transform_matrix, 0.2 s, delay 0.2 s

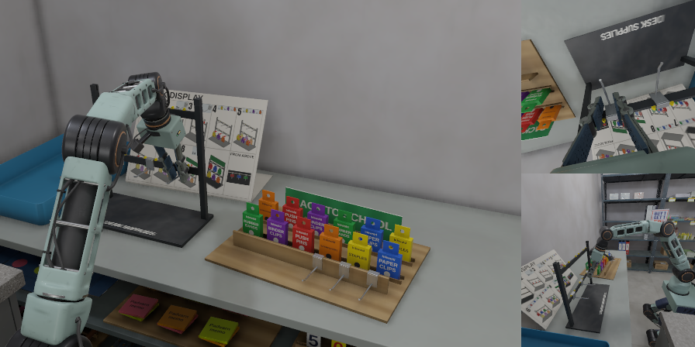R 658 173 148, 37 3 -93, -4 100 1, 24. Base. Camera -437 -622 780, 81 41 -43, 45 -89 -1
matrix: -0.928 -0.044 0.370 0.658 -0.036 0.999 0.027 0.173 -0.370 0.012 -0.929 0.148; gripper: 0.024
base: 0.000 0.000 0.000

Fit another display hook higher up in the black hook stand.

matrix: -0.927 -0.045 0.371 0.651 -0.038 0.999 0.027 0.170 -0.372 0.011 -0.928 0.162
